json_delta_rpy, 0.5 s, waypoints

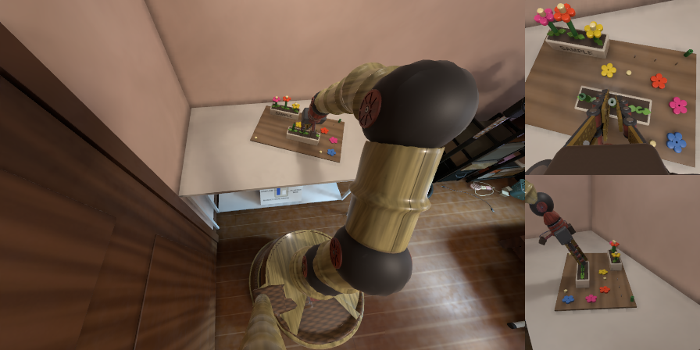R 646 -154 96, 48 -11 -87, -24 -97 -1, 11. Camera 42 178 730, 50 -9 -86, -18 -98 0

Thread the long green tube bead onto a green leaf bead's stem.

{"arm": {"position": {"x": -0.1, "y": 0.3, "z": -0.6}, "grip": 0.17}}
